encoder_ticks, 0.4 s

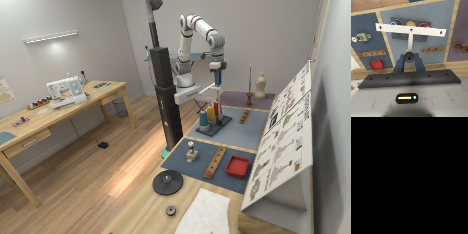R joints 107 27 83 0 70 -38, -107 -551 1108, 0 0 -100, 93 37 0, 26. Torso joints 514. Base. Camera -870 -1289 1493, 45 75 -48, 80 -58 -15
3263,2356,2993,2047,2844,1610,26,514,0,0,2048

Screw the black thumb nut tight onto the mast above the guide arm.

3263,2360,3008,2047,2826,1611,0,514,0,0,2048
